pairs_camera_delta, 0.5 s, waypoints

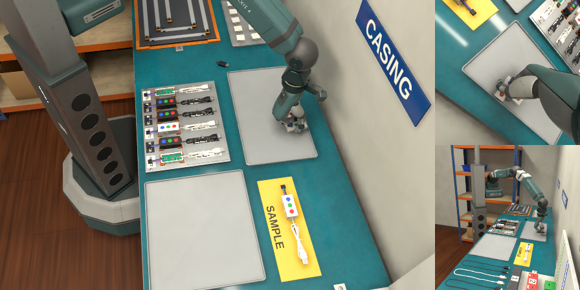R 226 -64 1045, 60 37 71, -78 45 42, 0, tips 43 62 110, 21 42 63, 5 46 118. Base. Camera 846, -1 -57 -82

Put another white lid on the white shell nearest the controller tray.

position x=+0 y=-8 z=-12 thumb thumb_x=-3 thumb_y=+2 thumb_z=+0 index index_x=+0 index_y=+0 index_z=+1 middle middle_x=+0 middle_y=+0 middle_z=+0 | base forward=+0 left=+0 turn_left=+0.0
